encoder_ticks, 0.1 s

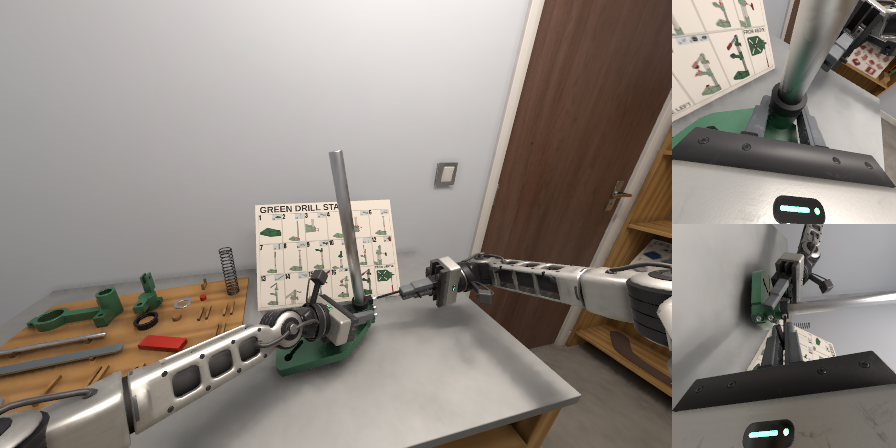R joints 69 79 -92 69 -2 82 151, 436 -383 114, 27 95 -17, -6 19 98, 4. L joints 71 -6 -93 64 -76 13 -28, 471 -286 73, 18 -93 -33, -97 -22 8, 37. Torso joints 355. Base. Head -27 21. Camera 124 -42 448, 83 -42 -35, -45 -89 0
2834,2944,996,2829,2023,2979,3772,4,2855,1980,995,2780,1184,2195,1728,37,355,0,0,2048,1742,2283

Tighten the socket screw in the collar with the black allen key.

2808,2941,1027,2826,2013,2980,3552,0,2853,1983,1001,2785,1186,2197,1721,0,356,0,0,2048,1742,2283
